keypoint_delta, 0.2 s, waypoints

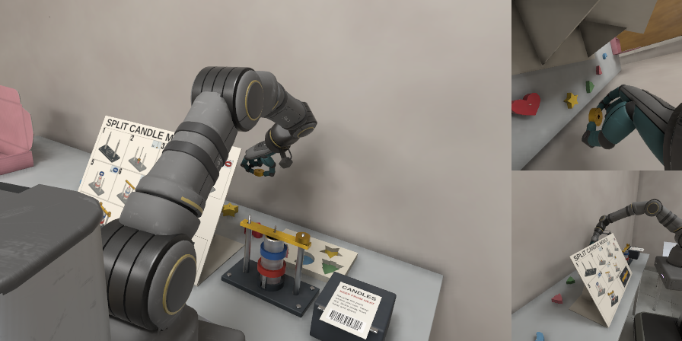R 34 362 907, 15 90 40, -94 1 35, 13, tips 14 21 91, 14 56 92, 5 38 53. Base. Camera 1313, 2 36 93, 100 -7 0

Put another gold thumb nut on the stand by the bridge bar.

R488466483504500493531499491t501508497i502490496m500500501 B500500500
